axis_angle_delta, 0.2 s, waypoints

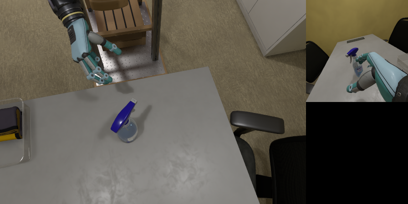R 708 -96 242, 40 65 -64, 89 -45 11, 83, tips 15 -3 125, 24 96 125, 6 96 125, -10 40 66, -21 39 60. Camera 999 -79 719, -31 14 -94, 23 97 6

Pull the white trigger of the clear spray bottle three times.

position: 1.4 -2.8 -0.9; rotation: 0.86 -0.35 -0.38 10.5; gripper: 8.2; thumb: 0.0 0.1 -0.1; index: 0.0 0.0 0.0; middle: 0.0 0.0 0.0; ring: 0.0 0.0 0.0; little: -0.1 0.0 0.0
